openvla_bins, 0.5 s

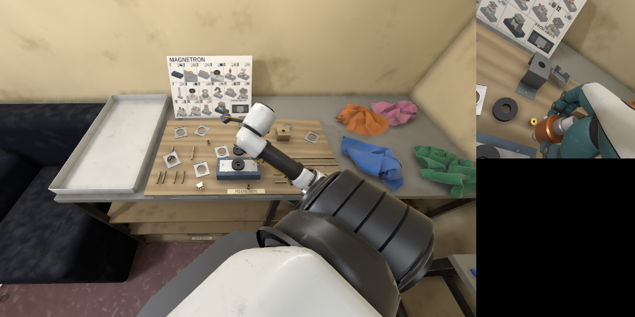R 64 -74 711, 0 60 80, 18 -79 59, 32, tips 16 22 124, 24 69 125, 6 69 125, -10 43 55, -22 42 50. Base. Head -41 53. Camera 677, 0 -60 -80

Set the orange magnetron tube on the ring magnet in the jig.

87 162 110 128 100 89 45 128 128 128 128 128 128 128 128 128 128 128 128 128 128 128 128 128 128 128 128
